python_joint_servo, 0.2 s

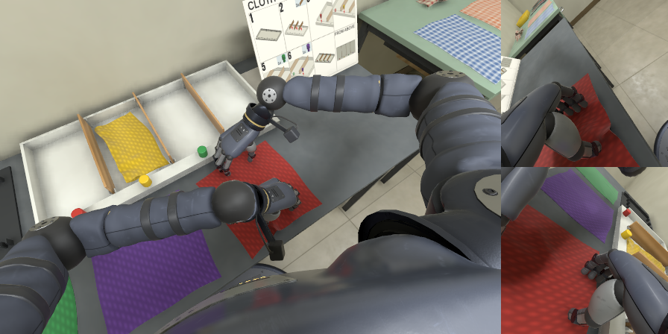R joints 62 48 -84 102 101 -55 -59, 433 -119 15, 0 2 -100, -19 98 2, 60, tips 14 9 125, 21 84 125, 4 84 125, -13 85 122, -27 87 109. L joints 48 8 -91 115 33 -66 27, 264 -162 14, 0 -1 -100, -19 98 -1, 60, tips 15 -9 125, 21 -84 125, 4 -84 125, -13 -85 122, -27 -87 109. Torso joints 670. Base. Head -22 60. Camera 112 -25 579, 46 -19 -87, -38 -93 0
right.servo_j([1.076, 0.845, -1.469, 1.779, 1.761, -0.962, -1.037])
right.gripper.move(0.060)
right.move_thumb(0.014, 0.009, 0.125)
right.move_index(0.021, 0.084, 0.125)
right.move_middle(0.004, 0.084, 0.125)
right.move_ring(-0.013, 0.085, 0.122)
right.move_little(-0.027, 0.087, 0.109)
left.servo_j([0.840, 0.132, -1.590, 2.001, 0.576, -1.155, 0.467])
left.gripper.move(0.060)
left.move_thumb(0.015, -0.009, 0.125)
left.move_index(0.021, -0.084, 0.125)
left.move_middle(0.004, -0.084, 0.125)
left.move_ring(-0.013, -0.085, 0.122)
left.move_little(-0.027, -0.087, 0.109)
torso.move(0.670)
base.move(0.000, 0.000, 0.000)
head.move(-0.384, 1.047)

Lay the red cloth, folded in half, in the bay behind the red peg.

right.servo_j([1.066, 0.840, -1.472, 1.775, 1.753, -0.954, -1.038])
right.gripper.move(0.061)
right.move_thumb(0.015, 0.009, 0.125)
left.servo_j([0.832, 0.135, -1.596, 1.996, 0.567, -1.147, 0.465])
left.move_index(0.021, -0.085, 0.125)
left.move_middle(0.004, -0.085, 0.125)
left.move_little(-0.028, -0.087, 0.109)
base.move(0.000, 0.000, 0.001)
head.move(-0.382, 1.046)
